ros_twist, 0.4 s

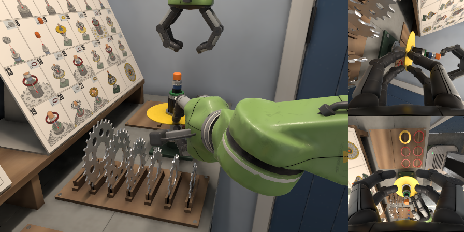R 515 -182 177, 0 0 -100, -100 1 0, 37, tips 18 -26 130, 18 26 131, -18 26 131, -18 -26 131. L 483 -19 81, 46 -82 -35, 17 -30 94, 4, tips 18 9 145, 18 -11 146, -18 -10 146, -18 9 146. Base. Camera 397 434 300, 22 -89 -41, -97 -24 2

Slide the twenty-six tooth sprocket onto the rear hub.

right_twist: {linear: {x: 0.000, y: 0.000, z: 0.000}, angular: {x: 0.00, y: 0.00, z: 0.00}}
right_gripper: {position: 0.037}
right_thumb: {thumb_x: 0.000, thumb_y: 0.000, thumb_z: 0.000}
right_index: {index_x: 0.000, index_y: 0.000, index_z: 0.000}
right_middle: {middle_x: 0.000, middle_y: 0.000, middle_z: 0.000}
right_ring: {ring_x: 0.000, ring_y: 0.000, ring_z: 0.000}
left_twist: {linear: {x: -0.014, y: 0.024, z: 0.001}, angular: {x: 0.00, y: 0.00, z: 0.00}}
left_gripper: {position: 0.008}
left_thumb: {thumb_x: 0.000, thumb_y: 0.007, thumb_z: 0.004}
left_index: {index_x: 0.000, index_y: -0.002, index_z: 0.003}
left_middle: {middle_x: 0.000, middle_y: -0.001, middle_z: 0.003}
left_ring: {ring_x: 0.000, ring_y: 0.006, ring_z: 0.003}
cmd_vel: {linear: {x: 0.000, y: 0.000}, angular: {z: 0.000}}
